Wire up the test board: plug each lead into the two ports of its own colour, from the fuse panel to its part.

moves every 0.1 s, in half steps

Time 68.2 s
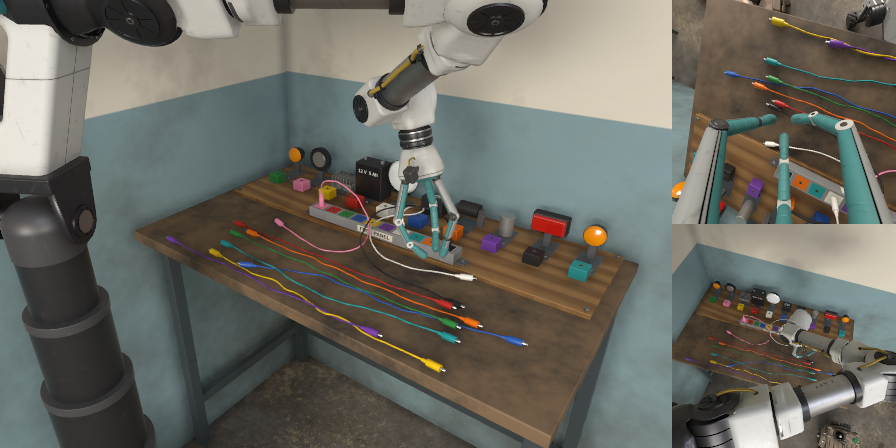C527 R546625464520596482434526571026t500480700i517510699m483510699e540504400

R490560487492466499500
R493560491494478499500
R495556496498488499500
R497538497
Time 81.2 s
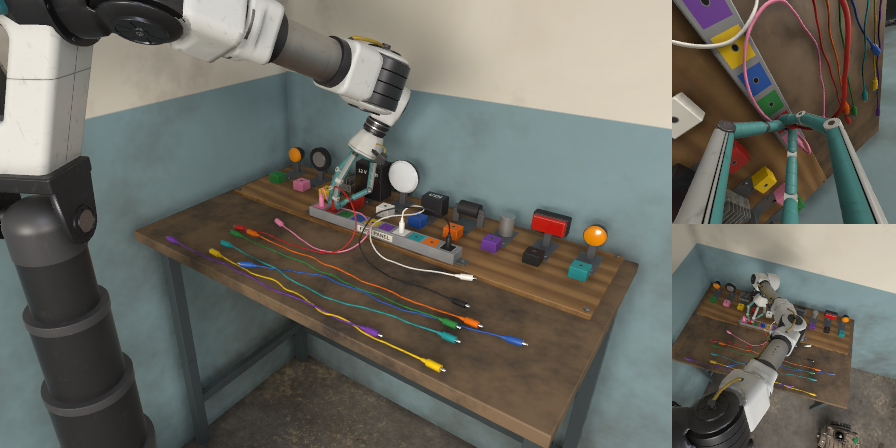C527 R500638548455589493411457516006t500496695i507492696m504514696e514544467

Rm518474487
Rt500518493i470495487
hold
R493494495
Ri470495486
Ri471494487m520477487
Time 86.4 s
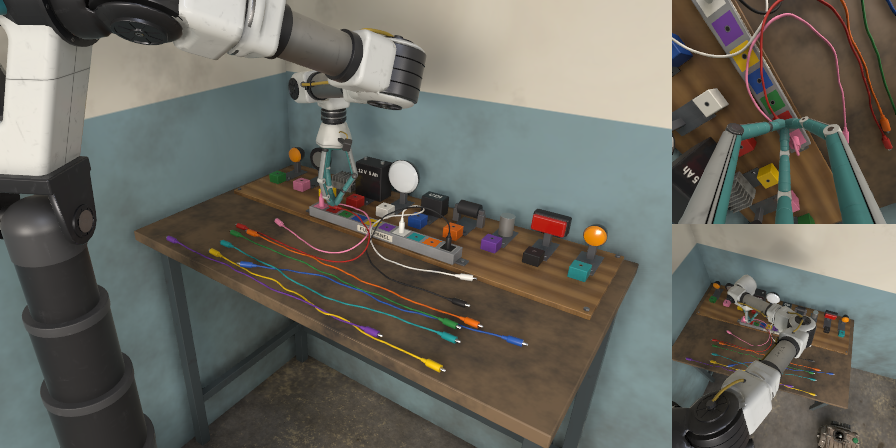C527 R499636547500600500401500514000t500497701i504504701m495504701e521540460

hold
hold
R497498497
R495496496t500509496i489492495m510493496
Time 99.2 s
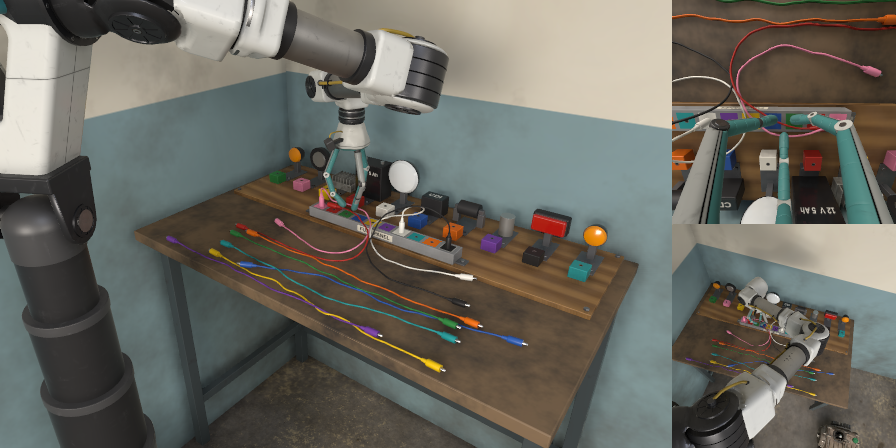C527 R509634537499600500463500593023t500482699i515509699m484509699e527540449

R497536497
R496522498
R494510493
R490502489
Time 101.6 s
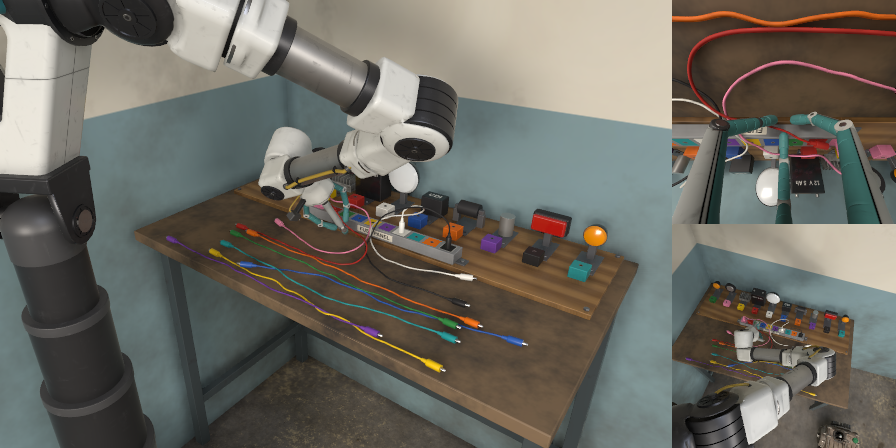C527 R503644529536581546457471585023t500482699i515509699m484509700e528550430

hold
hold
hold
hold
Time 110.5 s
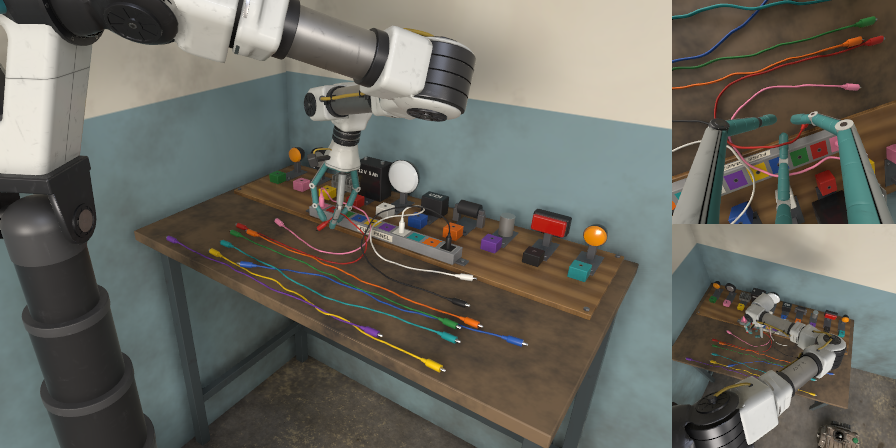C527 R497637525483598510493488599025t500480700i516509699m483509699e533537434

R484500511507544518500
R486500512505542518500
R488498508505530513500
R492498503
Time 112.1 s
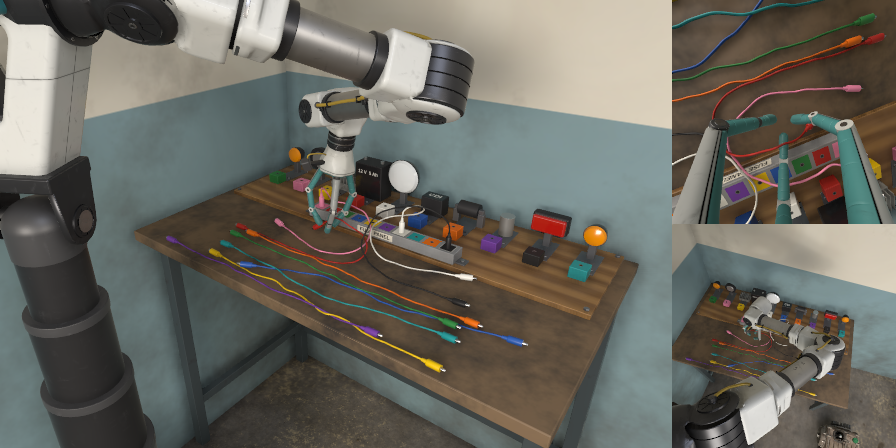C527 R495640523485598509492490599025t500480700i516509699m483509699e533538434

R496516479492460479500
R496518479490462478500
R498518480492462479500
R499520482491466481500
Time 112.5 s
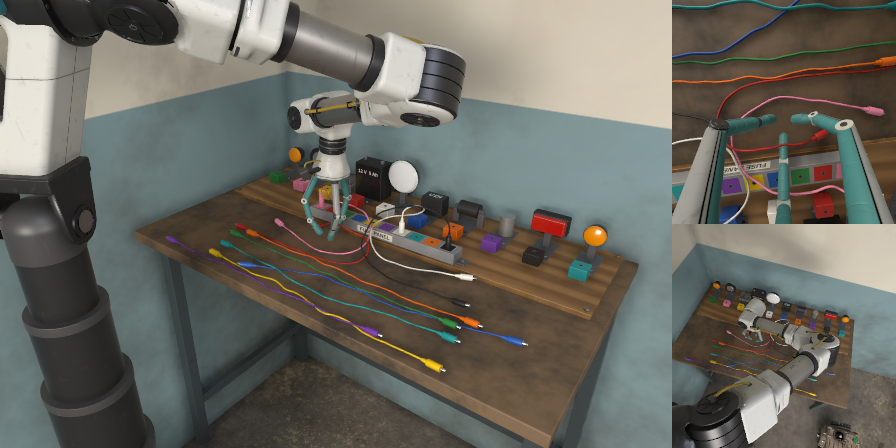C527 R495643520494600503473496596025t500480700i516509699m483509699e531540437

R501522483495476487500
R503524484497486492500t500497500i503502500m498502500
R507516490t500493500i507504500m494504500
R506510496t500498500i502501500m498502500
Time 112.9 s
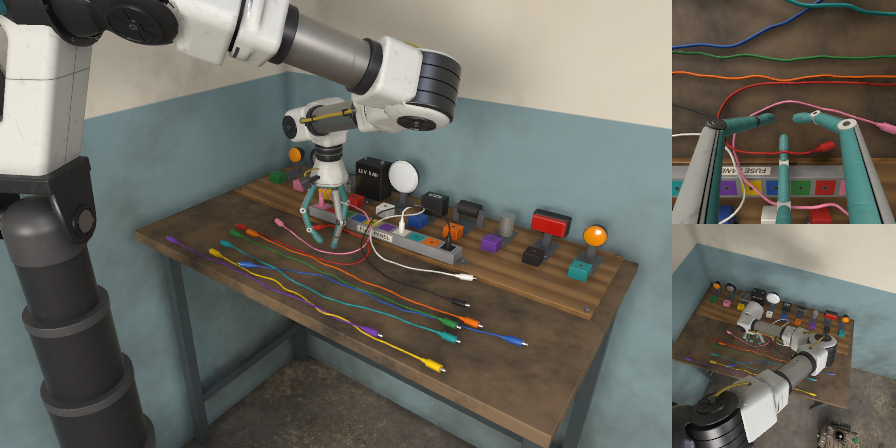C527 R496647518500600500463500593035t500476700i521512699m479512699e530542438

R507502505t500495500i505503500m495503500
R508500508t500498500i502501500m498501500
Rt500492500i507504500m493504500
R501496503t500492500i507504500m493504500
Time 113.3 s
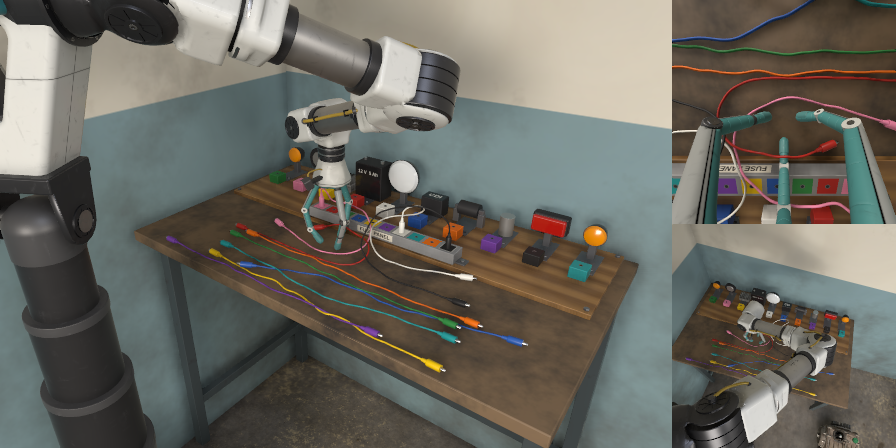C527 R498648519500600500463500593047t500470700i526515699m474515700e530542439

hold
hold
hold
hold
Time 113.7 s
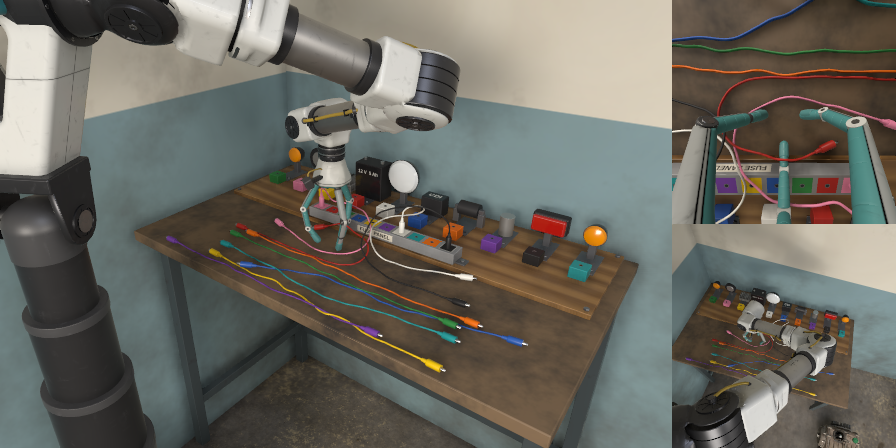C527 R498647519500600500463500593056t500465700i530517699m470517700e530542439

hold
R496498500t500502500i499499500m502499500
R493498501t500506499i493496499m507496499
R492498503t500503500i499499500m502499500
R489496504t500505500i496498500m504498500
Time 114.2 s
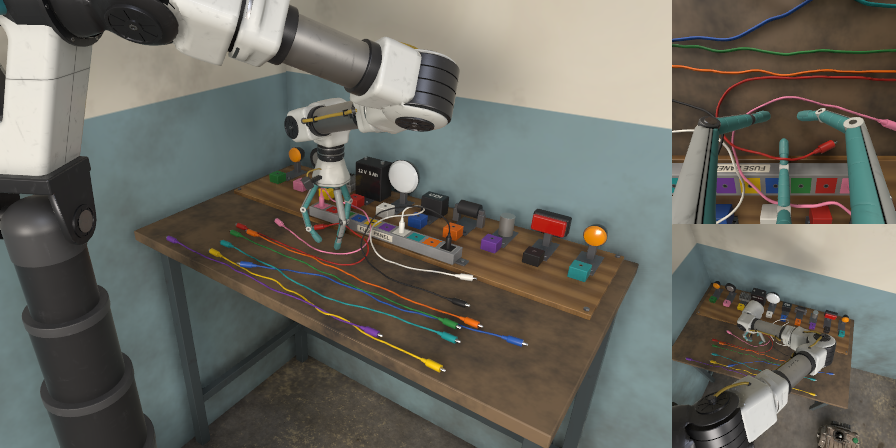C527 R497647519500600500463500593046t500470699i526515699m475515699e530542439

R489496504501502498500t500501500i500500501m501500500
R489496504t500505499i494497499m507496499
R488496502503500497500t500502500i499500500m501499500
R488498502506500496500t500504500i496498500m503498500
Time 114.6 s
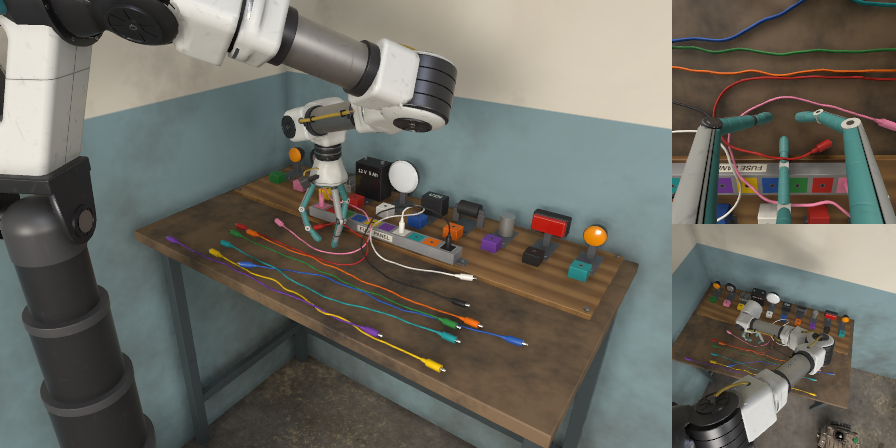C527 R496647520500600501463500593039t500474699i523513699m479512699e529543440

R488498502507500494500t500504501m503498501
R488498502508500492500t500504500i495497500
R488496502510500491500t500505500m504498500
R487496501510500491500t500505500i497498501m505497500
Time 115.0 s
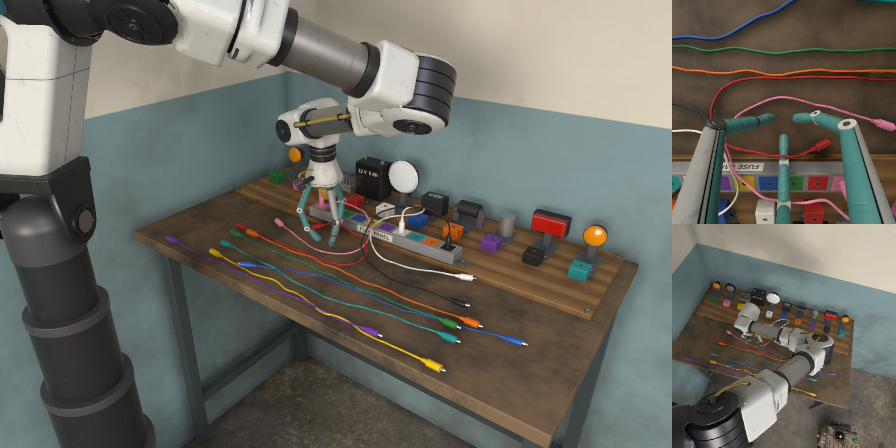C527 R495647521504600505463497593030t500479699i519511699m482511700e529544440

R487496499513500490500t500505500i497498501m505497500
R487498499513500490500t500505500i496498500m504497500
R487498499516500487500t500505500i495497500m505497500
R486498498519500486500t500505500i495497500m505497500
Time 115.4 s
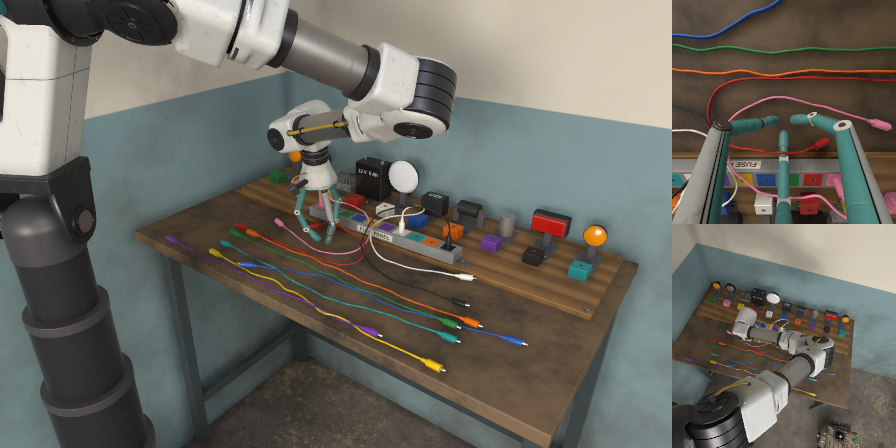C527 R493647522509599512463493593017t500486699i514508700m487507700e529545438

R484500497523500482500t500505500i495497500m505498500
R483500495527500479500t500505500i495497500m505498500
R483502495530500476500t500505500i495497500m505497500
R482500497533500475500t500505500i495497500m505497500
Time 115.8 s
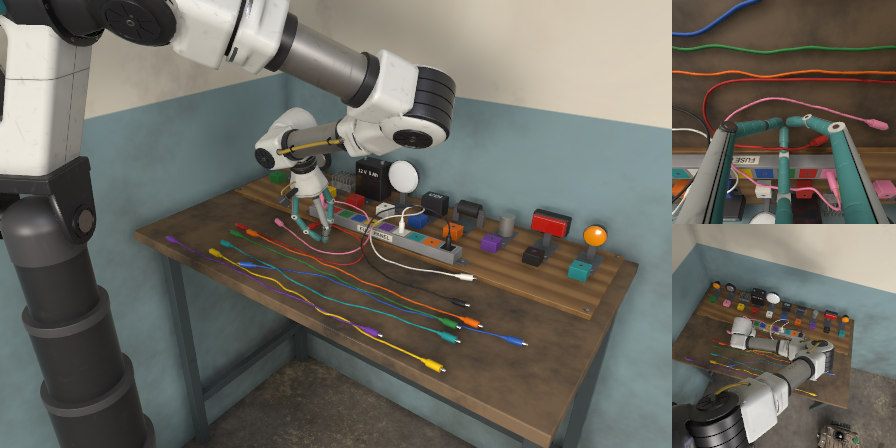C527 R492647522519595524462485591003t500492699i508505700m494504700e528548435

R477502492533500473500t500505500i495497500m505497500
R472502490533500475500t500505500i495497500m505497500
R470502489526500481500t500506499i494496499m506496499e485530489
R473500486519500486500t500507499i493496499e488520493
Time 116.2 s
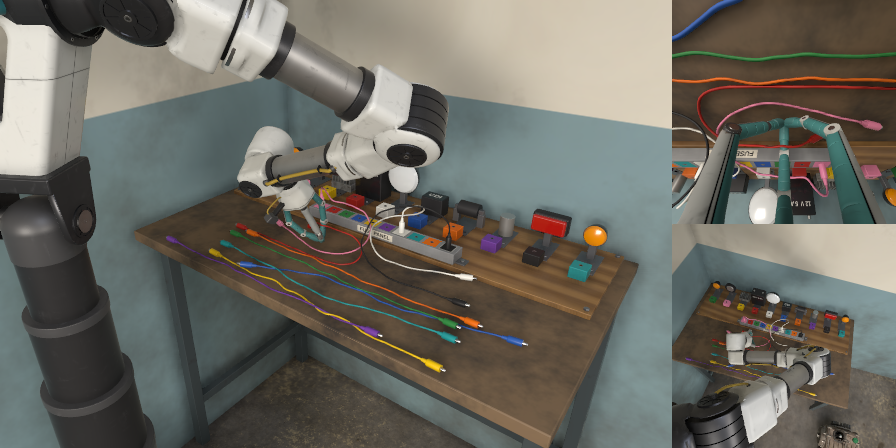C527 R490647522530587538459476588000t500495701i506503701m495503701e526554432

R480498487t500507497i492495496m509495496
R483498488t500511496i487492494m514492494
R491498492i487492494m514491494
R493498495501500498500
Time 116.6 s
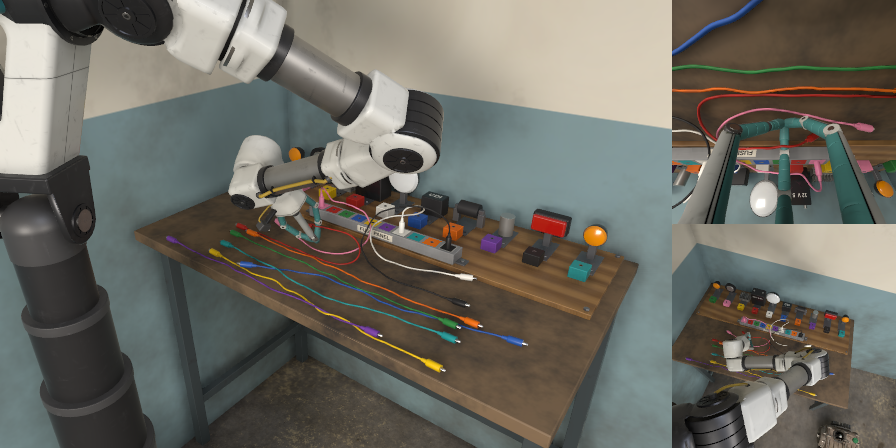C527 R487647521534583543458472587000t500496700i505503701m496503701e524555432

R497498497
hold
hold
hold
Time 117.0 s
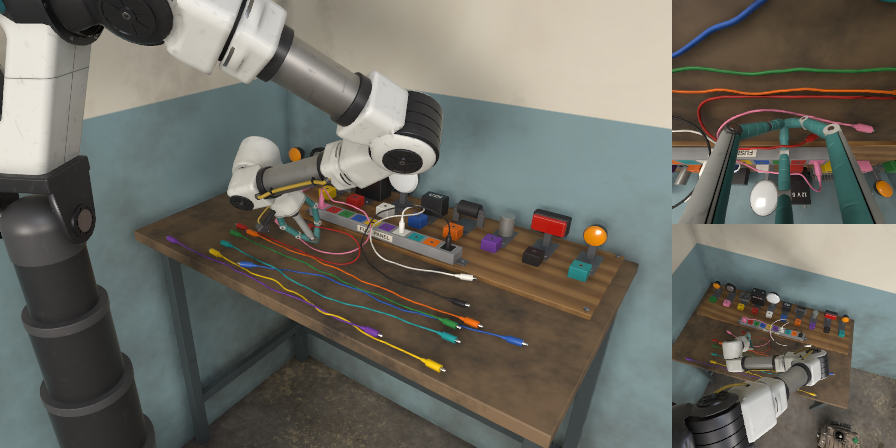C527 R487647521535583543458472586000t500496700i505503701m496503701e524556432

hold
hold
hold
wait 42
R494496493503500497500
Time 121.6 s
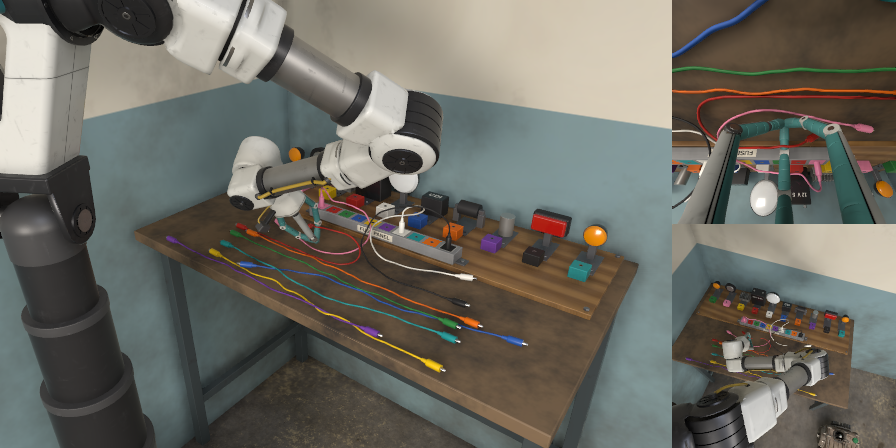C527 R487647521535583543458472586000t500496700i505503701m496503701e524556432

R490496487507498494500
R486496483509498493500
R483496479510498491500
R484496482510500491500
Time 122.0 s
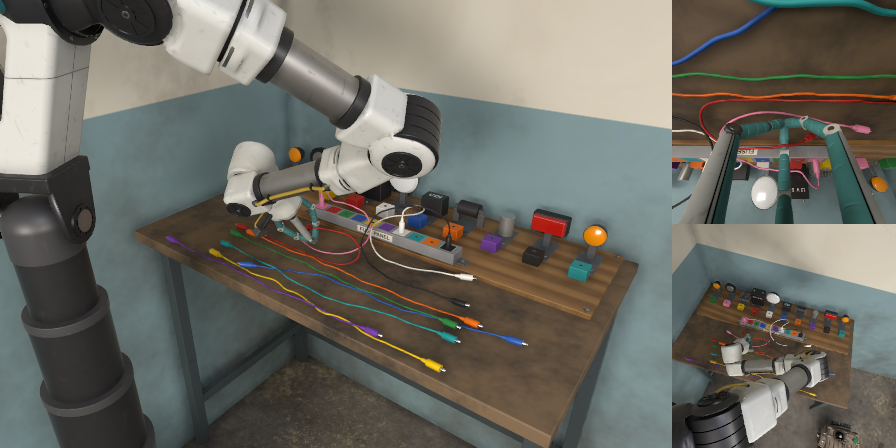C527 R486647519536581546457471585000t500496700i505503701m496503701e524557431

R485496485510500491500
R489496491512500492500t500507497i491495496m509494495
R493496495511500494500t500503498i495497497m505496497
R500496500509500493500t500495499i503501498m496501498
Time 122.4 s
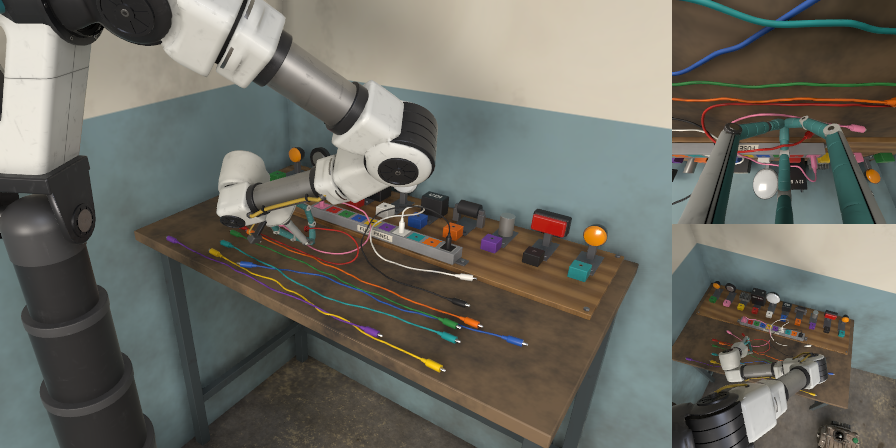C527 R484646517540576552455467583000t500495700i505503701m496503701e522560430

R505496504t500500499i499499499m500499499
R507494509504500495500t500495499i503502499m496502499
R509492510t500497500m498502500
R510490513t500492500i507504500m493504500
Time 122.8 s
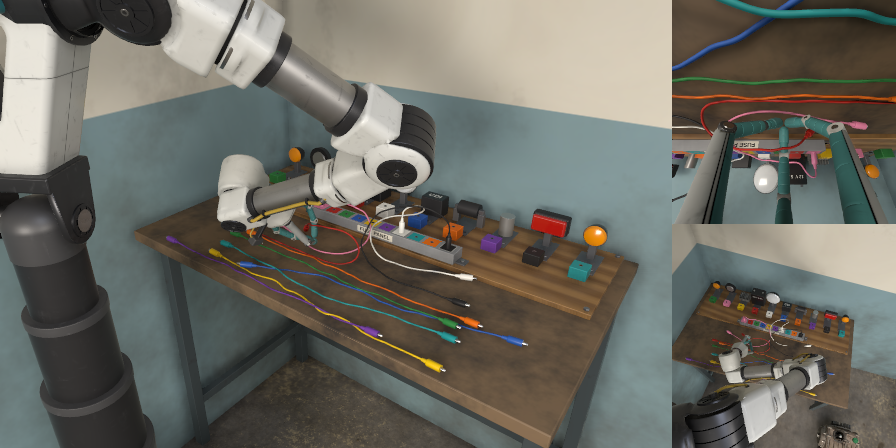C527 R485646519542573554455466582006t500490699i508505699m492505700e522560430

R511488516t500498500i503502500m497502500
R513486516t500494500i506503500m494503500
R514482517t500494500i505503500m495503500
R514476517
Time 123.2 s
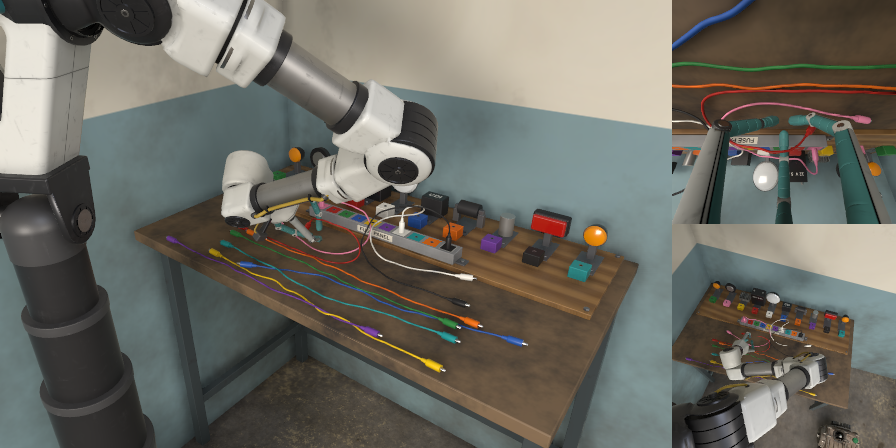C527 R488644521542573554454466582021t500483699i514508699m486508700e523559430

R512470518499500502500
R510462517496500505500
R509460515492500509500
R509462510486504518500
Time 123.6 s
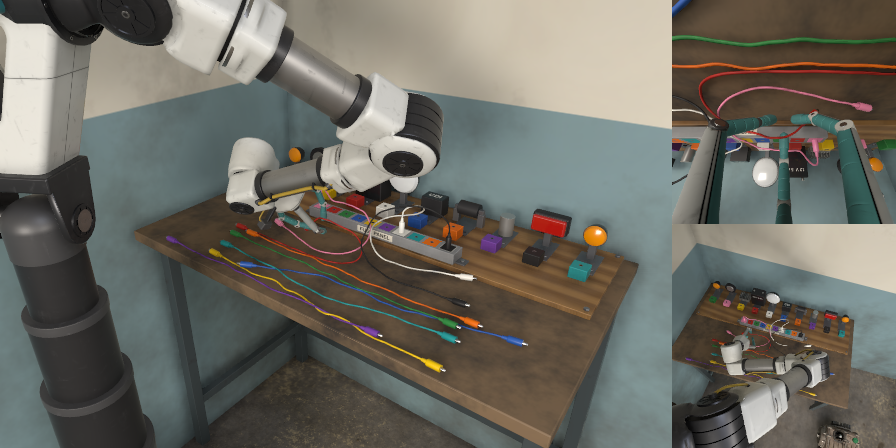C527 R490640524540575552455466583025t500481699i516510699m484510700e525556431

R509470510484508528500
R507476509480510535500e530446500
R509482510481512540500
R509484515480512541500
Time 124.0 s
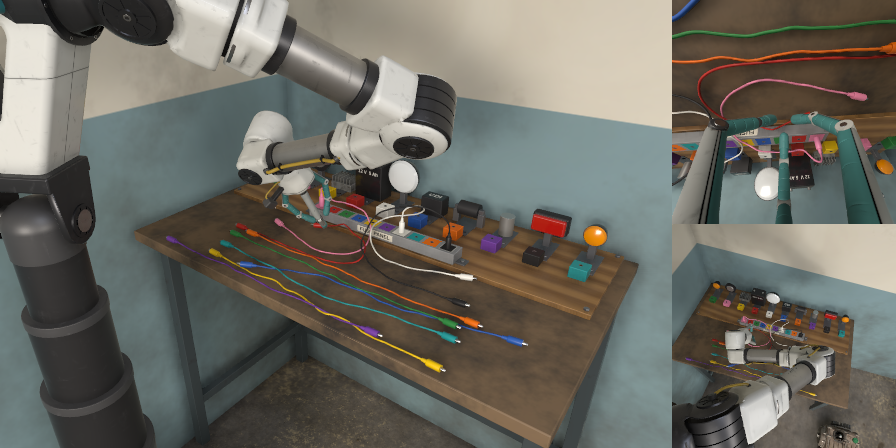C527 R491637525530585543464468588025t500481699i516510699m484510700e529549431

R511486516480512541500
R513490516480512541500
R512492518481512544500
R512496518481512544500
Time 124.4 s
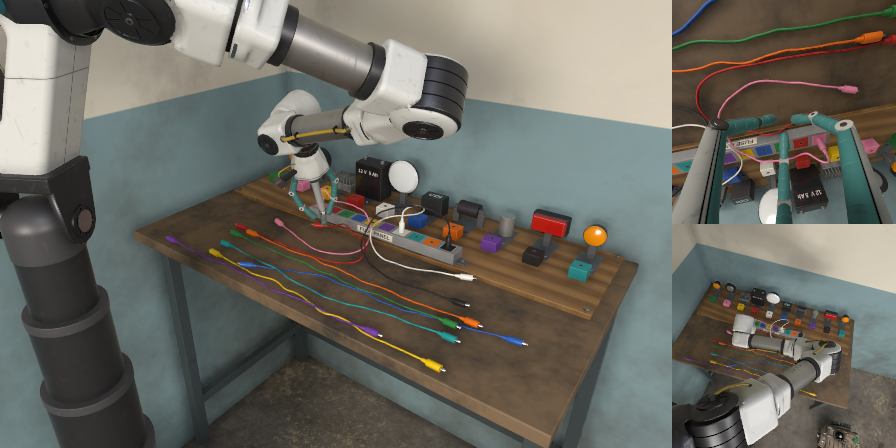C527 R492636527512594532477471593025t500481699i516510699m484510700e532542431

R512498518481512544500
R511502516480512541500
R511502516480512541500
R510506511480514541500
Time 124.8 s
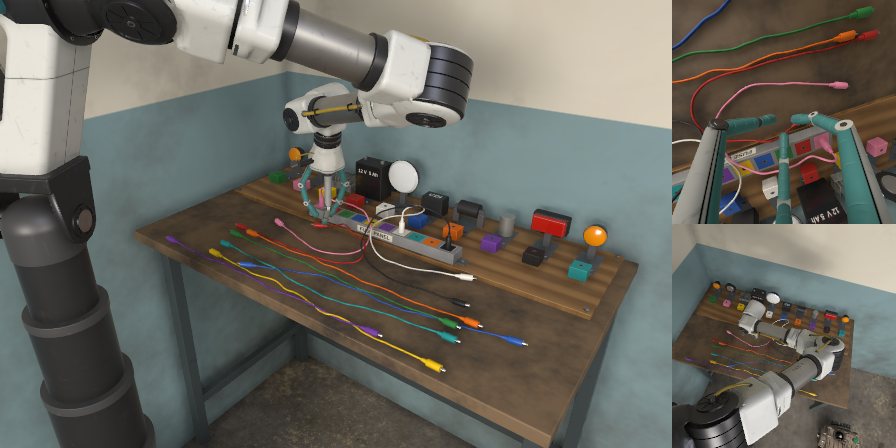C527 R492637529491597521490478597025t500481699i516510699m484510700e533539433

R507506509481512540500
R502504505487510529500
hold
R496498498497502507500
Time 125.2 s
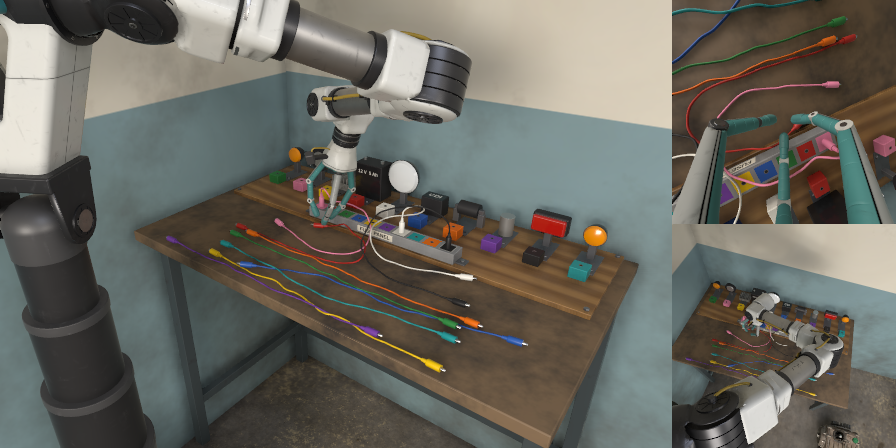C527 R493638530475596514499485599025t500481699i516510699m484510700e532538435

hold
hold
R499498497
R501496498499498497500
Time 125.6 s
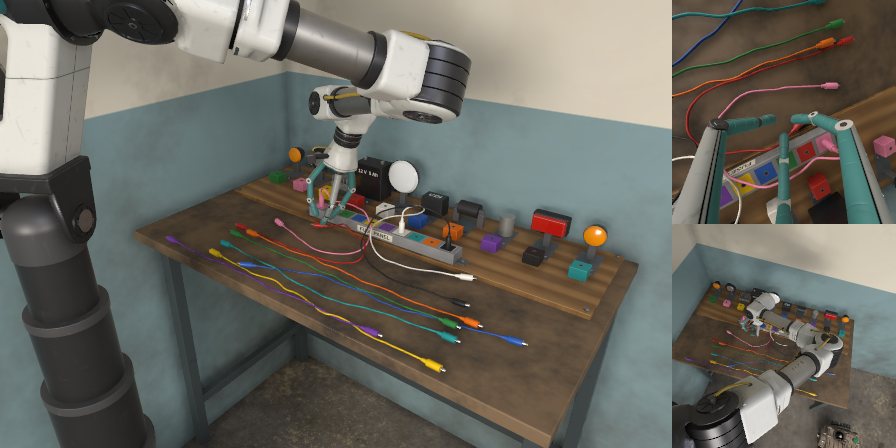C527 R492638530474596514499485599025t500481699i516510699m484510700e532538436

R503482499498490490500
R508468501495480482500
R518456503492472477500
R533454503491470475500
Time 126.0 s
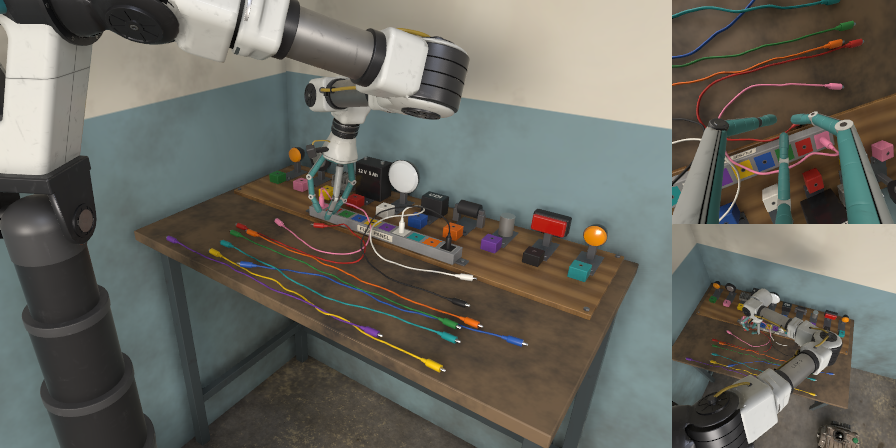C527 R495634530481598509488489599025t500481699i516510699m484510700e532538438

R549456504491468475500
R562460503491470475500
R566464503492472477500
R566470503493476480500e503480514
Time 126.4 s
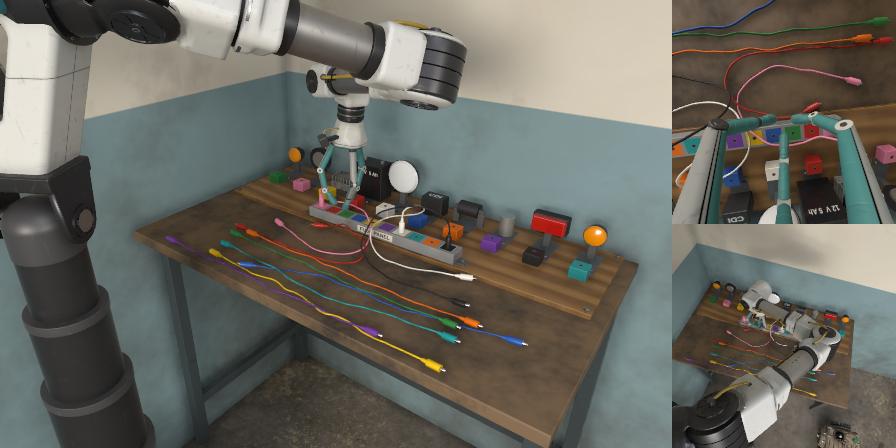C527 R505628531493600503471495596025t500481699i516510699m484510700e532535441

R558476501495482482500
R549480502497486488500
R530486500497492492500
hold
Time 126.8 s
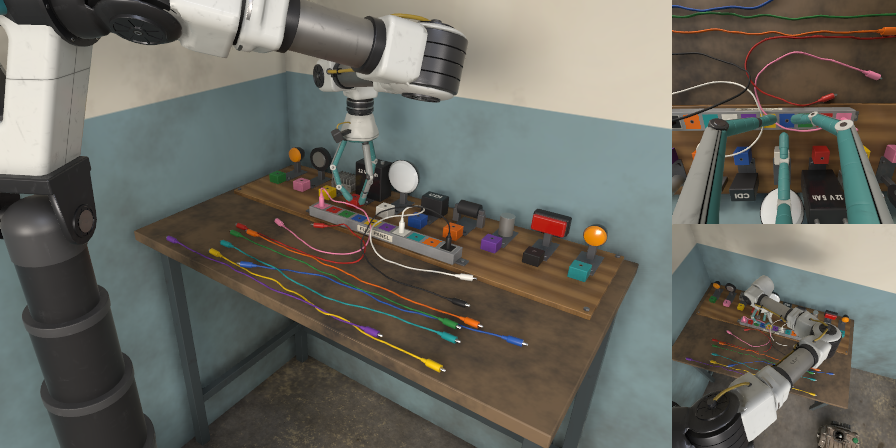C527 R513626531499600500464500593025t500481699i516510699m484510700e532533443

R503496497499498497500
hold
hold
R486474498502504501500
R470450500503508503500
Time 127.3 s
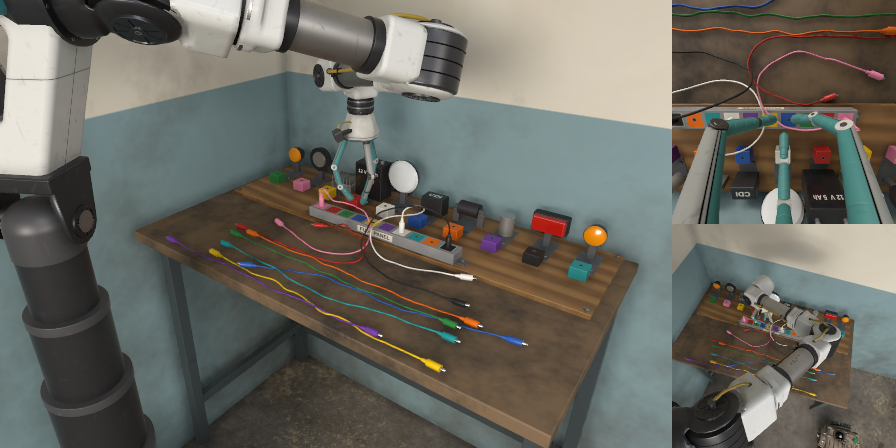C527 R513625531500600500463500593025t500481699i516510699m484510700e532533443

R437432504504514506500
R407432503504518511500
R380444505504522511500
R365460505505522513500
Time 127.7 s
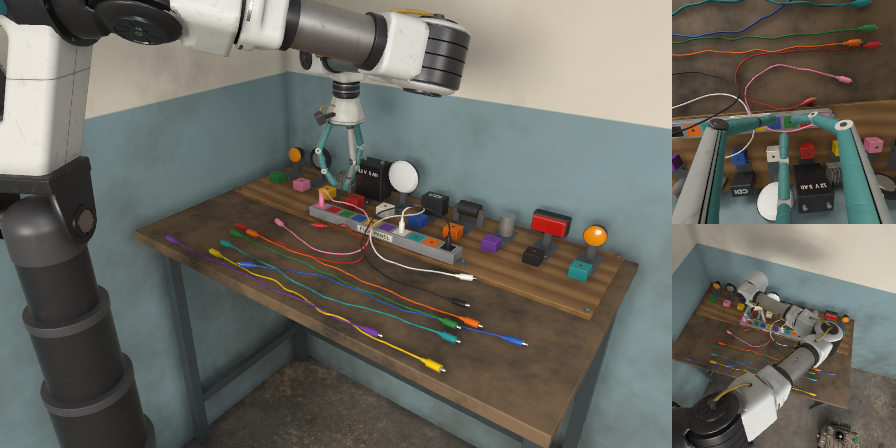C527 R502616532496600503472496596025t500481699i516510699m484510700e532531443

R358474506505522513500
R356488505505522513500e480522531
R355500507505524513500e477526534
R355510507505524513500
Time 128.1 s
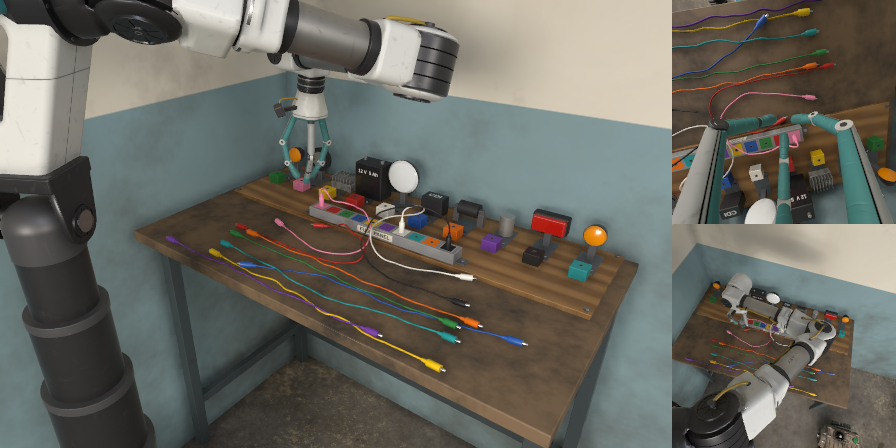C527 R482613533490599506482493598025t500481699i516510699m484510700e529535448

R356526505505526513500
R363540504506526516500
R379560502508530517500
R397576501507532518500
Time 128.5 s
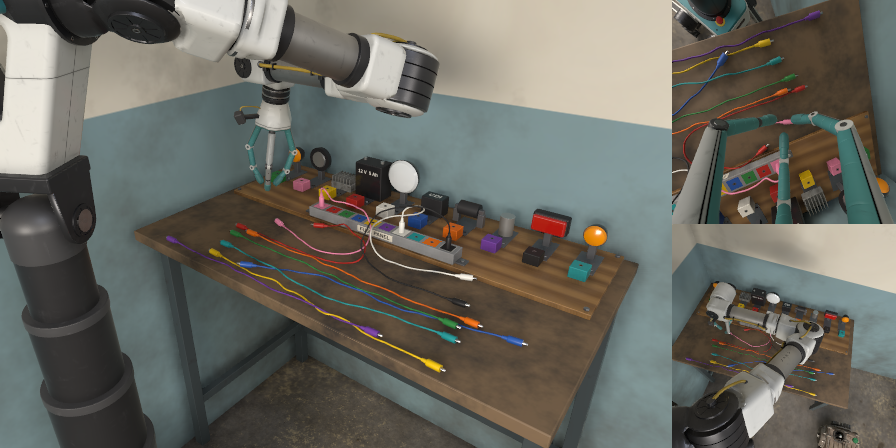C527 R458618535483598511499489599025t500481699i516510699m484510700e524542453

R426588499508530517500
R451590498507526514500
R475580498
R487566499
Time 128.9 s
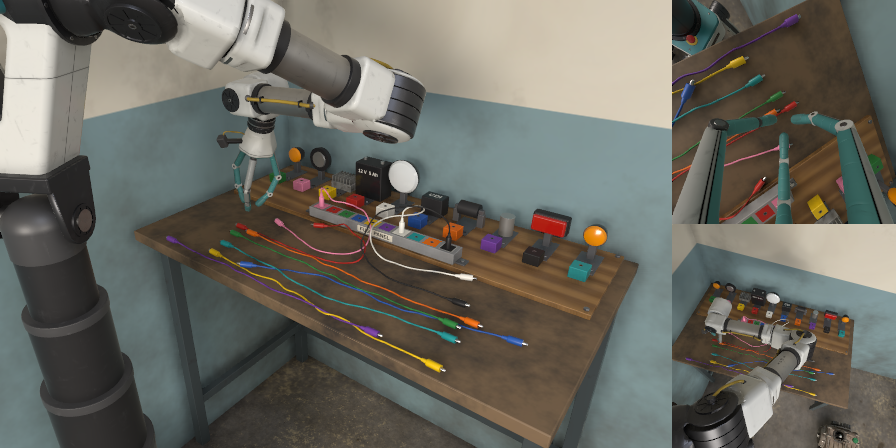C527 R448631536478596517514486598025t500481699i516510699m484510700e519552451

R494542499
R496522498502502501500
hold
hold
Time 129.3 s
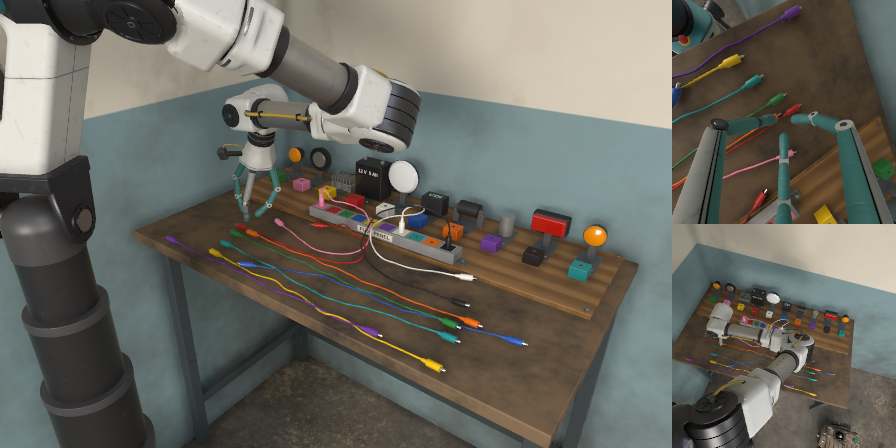C527 R447638536477596518516485598025t500481699i516510699m484510700e518554450

hold
R488508508501500503500t500502500i498499500m503498500
R478520516503500503500t500504499i495497498m506496498
R471530522504500506500t500517494i479488491m522487491
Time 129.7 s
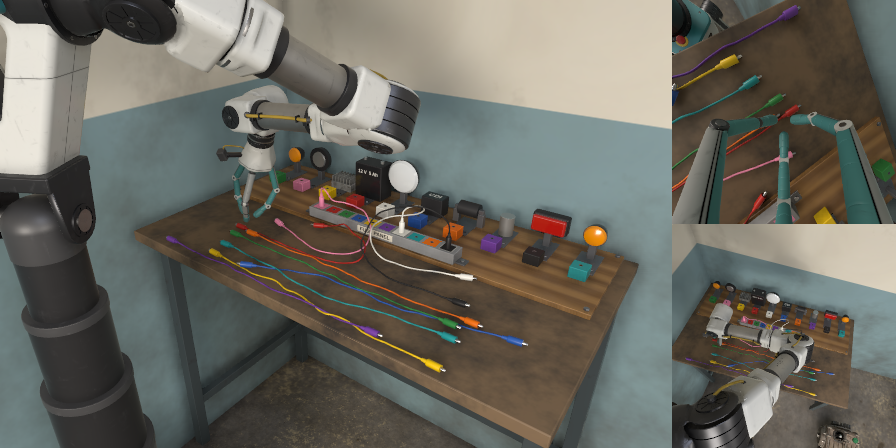C527 R446639537476595519517485597020t500483699i514508699m486508699e517555451

R472534520t500501500i499499500m502499500e481516514
R478532516503500503500t500511497i487492495m513492495
R483528510t500494503i508505504m491506503
R489522506t500495502m492505503
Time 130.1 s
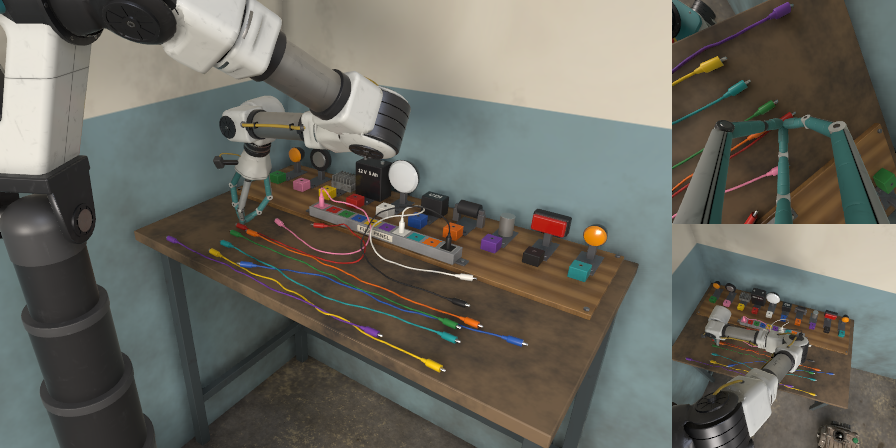C527 R442644540474595520517484597001t500492697i506502696m495502696e514558453

R493518501
R496516500
R496516498
R496512500
